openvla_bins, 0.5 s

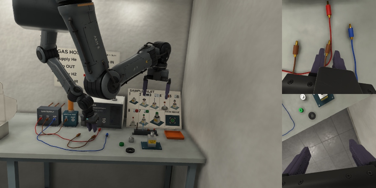R 68 2 964, -10 95 30, 98 15 -16, 94. L -300 218 1267, 5 81 58, 95 13 -26, 24. Base. Camera 1373, 8 -97 -21

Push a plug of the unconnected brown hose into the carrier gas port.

128 128 128 128 128 128 255 127 152 137 128 134 130 53 128 128 128
